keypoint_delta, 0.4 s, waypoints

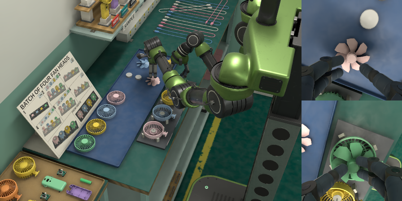R 147 1264 1557, 0 100 0, 100 0 6, 13, tips 0 -15 145, 12 15 147, -12 15 147. L 15 1284 1604, 0 100 0, 2 0 100, 25, tips 0 21 145, 12 -21 146, -12 -21 146. Base. Camera 1348, 0 68 73, 100 0 0

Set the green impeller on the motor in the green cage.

R500516499513500500487500499t500505499i500495499m500495499 L497528504502500494503500503t500500500i500501500m500501500 B500500500
